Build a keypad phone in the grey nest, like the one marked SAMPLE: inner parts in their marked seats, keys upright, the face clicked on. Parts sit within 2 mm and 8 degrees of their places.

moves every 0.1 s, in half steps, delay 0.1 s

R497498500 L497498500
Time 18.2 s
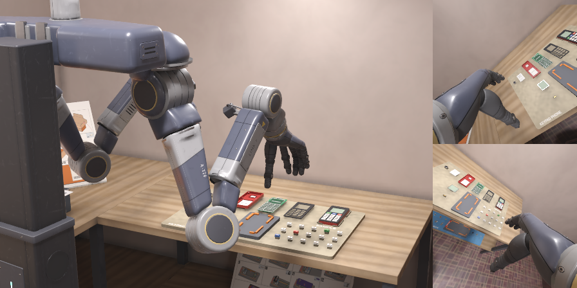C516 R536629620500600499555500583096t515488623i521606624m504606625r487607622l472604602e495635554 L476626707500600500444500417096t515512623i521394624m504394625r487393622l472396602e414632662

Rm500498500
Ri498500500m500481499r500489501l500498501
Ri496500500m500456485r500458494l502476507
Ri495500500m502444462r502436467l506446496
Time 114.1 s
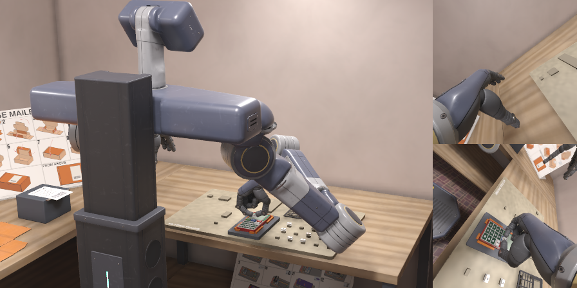C516 R524681682516599502415513552001t518534606i519558608m507544570r490541563l479539556e570658607 L457652735512597523456526414096t515512623i521394624m504394625r487393622l472396602e432677669

hold
hold
R499500498
hold
hold
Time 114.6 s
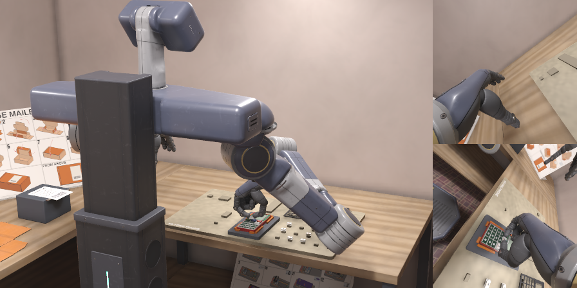C516 R523682682516599503415512552001t518534606i519558608m507544570r490541563l479539556e569658606 L457652735512597523456526414096t515512623i521394624m504394625r487393622l472396602e432677669

hold
R500506497502496499500
R500514497502494499500
R499514498
R499510498
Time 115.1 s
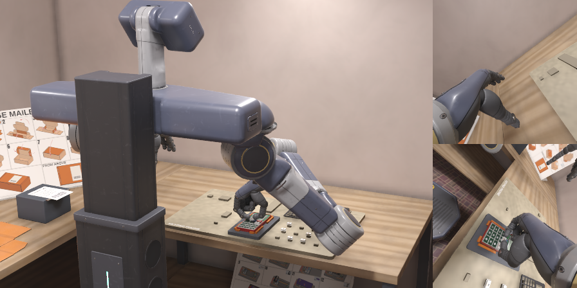C516 R523684682516599504414512550001t518534606i519558608m507544570r490541563l479539556e569659605 L457652735512597523456526414096t515512623i521394624m504394625r487393622l472396602e432677669

R495504496
R494500495t500501500i500498500m500500499r500500499
Ri500499500m500500499
Rt500499500i500501500m500500501r500500501
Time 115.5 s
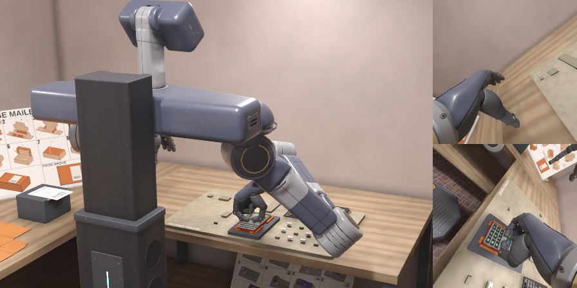C516 R523685681516599504414512549002t518534606i519557608m507544570r490541562l479539556e568660605 L457652735512597523456526414096t515512623i521394624m504394625r487393622l472396602e432677669

Rt500498500i500503500m500500501r500500501
hold
Rt500499500i500503500m500500501r500500501l500500501
Ri499502500m500500503r500500502l500500502
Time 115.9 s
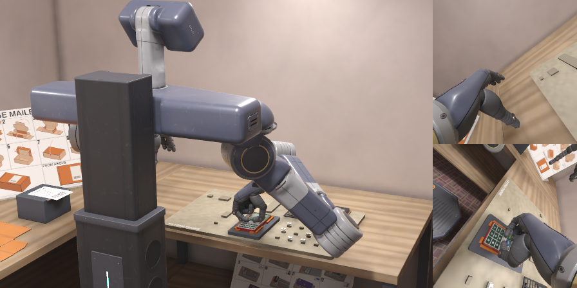C516 R523685681516599504414512549005t518532606i519560608m507544570r490540563l479539557e568660605 L457652735512597523456526414096t515512623i521394624m504394625r487393622l472396602e432677669

hold
hold
R499490498r500500501l500500501
R505480496m500500501
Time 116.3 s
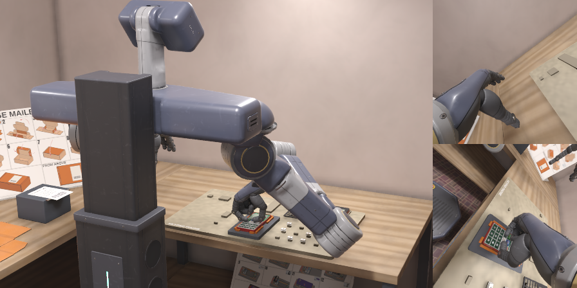C516 R523684681516599504414512549005t518532606i518562608m507544573r490540565l478539558e569660605 L457652735512597523456526414096t515512623i521394624m504394625r487393622l472396602e432677669

R529478486500500503500r500500501
R560482473500500507500l501500501
R584488462500500510500
R597496456498502511500e504496435
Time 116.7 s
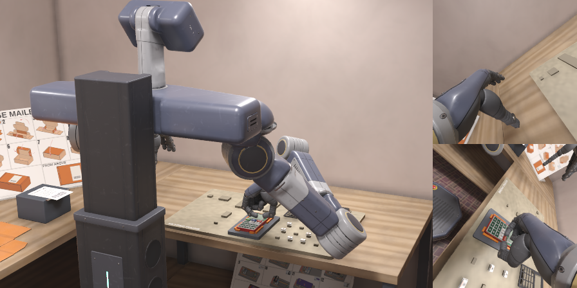C516 R534680676512599504413508549005t518532606i518562608m507544574r490540566l479539559e570659597 L457652735512597523456526414096t515512623i521394624m504394625r487393622l472396602e432677669

R601498455498502511500
R599500456498500511500
R598500457498500511500
R593500458498500511500
